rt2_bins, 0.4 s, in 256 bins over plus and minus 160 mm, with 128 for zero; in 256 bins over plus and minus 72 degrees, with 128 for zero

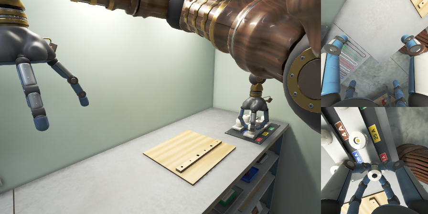R 446 -506 74, 0 0 -100, -37 93 0, 36, tips 0 -28 178, 28 0 178, 0 28 178, -28 0 178. L 578 453 391, 0 0 -100, 0 -100 0, 195, tips 0 110 179, 110 0 179, 0 -110 179, -110 0 179. Base. Camera 95 468 501, 74 -61 -30, -65 -76 -5

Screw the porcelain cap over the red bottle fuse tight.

0 128 128 128 128 127 55 227 128 128 128 128 128 128 128 128 128 128 128 128 128 128 128 128 128 128 0 128 128 128 128 128 128 128 128 128 128 128 128 128 128 128
